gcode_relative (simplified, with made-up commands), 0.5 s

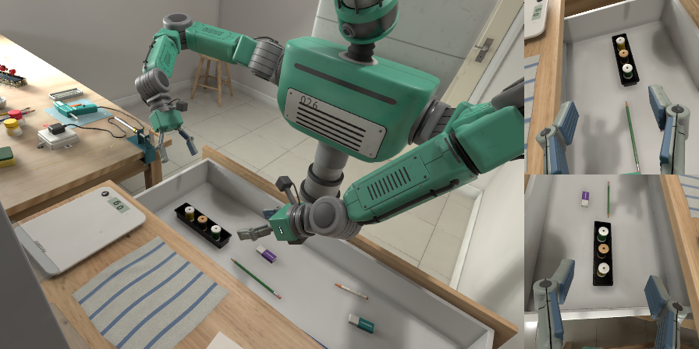R 374 -304 203, 17 70 -69, 98 -18 7, 80. L 430 17 207, 0 -77 -64, -100 0 -1, 80. Base. Camera 872 284 737, -68 -42 -60, -61 78 14

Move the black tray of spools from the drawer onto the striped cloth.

T1 G91 G1 X13.1 Y26.4 Z-82.5 A-10.6 B5.5 C8.4 S80.1
T2 G91 G1 X-34.3 Y-63.6 Z-85.9 A11.1 B0.5 C0.5 S80.3
